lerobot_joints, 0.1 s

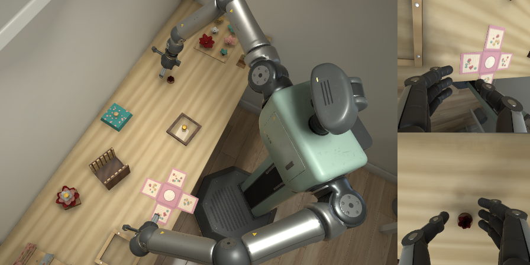R joints 40 98 -93 90 -28 -1 -141, 266 -696 69, 14 -14 -98, -69 -72 0, 52, tips 0 -36 145, 23 34 146, 0 34 147, -23 34 147. L joints 91 3 -138 59 -34 45 -151, 575 23 118, -27 -29 -92, -63 -67 40, 40, tips 0 30 145, 23 -28 146, 0 -28 146, -23 -28 146. Torso joints 910. Base. Camera 628 201 1494, -25 -33 -91, -92 38 12
{"right_j1.pos": 39.6, "right_j2.pos": 98.0, "right_j3.pos": -93.2, "right_j4.pos": 90.2, "right_j5.pos": -27.9, "right_j6.pos": -1.2, "right_j7.pos": -141.1, "right_grip.pos": 42, "right_thumb_x.pos": 0.0, "right_thumb_y.pos": -36.1, "right_thumb_z.pos": 145.3, "right_index_x.pos": 23.0, "right_index_y.pos": 33.6, "right_index_z.pos": 146.2, "right_middle_x.pos": 0.0, "right_middle_y.pos": 34.1, "right_middle_z.pos": 146.6, "right_ring_x.pos": -23.0, "right_ring_y.pos": 33.9, "right_ring_z.pos": 146.8, "left_j1.pos": 91.2, "left_j2.pos": 3.1, "left_j3.pos": -138.4, "left_j4.pos": 59.1, "left_j5.pos": -34.4, "left_j6.pos": 44.7, "left_j7.pos": -151.2, "left_grip.pos": 32, "left_thumb_x.pos": 0.0, "left_thumb_y.pos": 29.9, "left_thumb_z.pos": 144.8, "left_index_x.pos": 23.0, "left_index_y.pos": -27.9, "left_index_z.pos": 146.3, "left_middle_x.pos": 0.0, "left_middle_y.pos": -27.9, "left_middle_z.pos": 146.3, "left_ring_x.pos": -23.0, "left_ring_y.pos": -27.9, "left_ring_z.pos": 146.3, "t1.pos": 909.5, "forward.pos": 0.0, "left.pos": 0.0, "turn_left.pos": 0.0}

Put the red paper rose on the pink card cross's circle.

{"right_j1.pos": 41.0, "right_j2.pos": 103.2, "right_j3.pos": -101.8, "right_j4.pos": 100.9, "right_j5.pos": -14.4, "right_j6.pos": -11.8, "right_j7.pos": -141.3, "right_grip.pos": 41, "right_thumb_x.pos": 0.0, "right_thumb_y.pos": -35.2, "right_thumb_z.pos": 144.7, "right_index_x.pos": 23.0, "right_index_y.pos": 33.9, "right_index_z.pos": 146.2, "right_middle_x.pos": 0.0, "right_middle_y.pos": 34.4, "right_middle_z.pos": 146.0, "right_ring_x.pos": -23.0, "right_ring_y.pos": 34.1, "right_ring_z.pos": 146.6, "left_j1.pos": 91.0, "left_j2.pos": 2.9, "left_j3.pos": -138.5, "left_j4.pos": 58.7, "left_j5.pos": -34.3, "left_j6.pos": 44.8, "left_j7.pos": -151.2, "left_grip.pos": 32, "left_thumb_x.pos": 0.0, "left_thumb_y.pos": 30.5, "left_thumb_z.pos": 144.9, "left_index_x.pos": 23.0, "left_index_y.pos": -28.0, "left_index_z.pos": 146.2, "left_middle_x.pos": 0.0, "left_middle_y.pos": -28.0, "left_middle_z.pos": 146.2, "left_ring_x.pos": -23.0, "left_ring_y.pos": -28.0, "left_ring_z.pos": 146.2, "t1.pos": 910.4, "forward.pos": 0.1, "left.pos": 0.2, "turn_left.pos": 0.0}
